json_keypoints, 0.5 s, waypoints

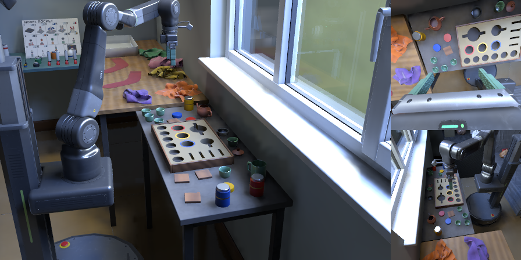R 471 370 1077, 0 0 -100, 0 -100 0, 110. Base. Camera 200 -1479 1584, 19 89 -42, 98 -20 0
{"arm": {"points": [471.6, 370.1, 1197.0, 471.4, 434.8, 1076.8, 471.4, 304.8, 1077.1]}, "base": [0.0, 0.0, 0.000]}

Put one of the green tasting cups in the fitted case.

{"arm": {"points": [471.5, 370.1, 1196.9, 471.5, 435.0, 1076.9, 471.5, 305.0, 1077.0]}, "base": [44.2, 99.1, 0.068]}
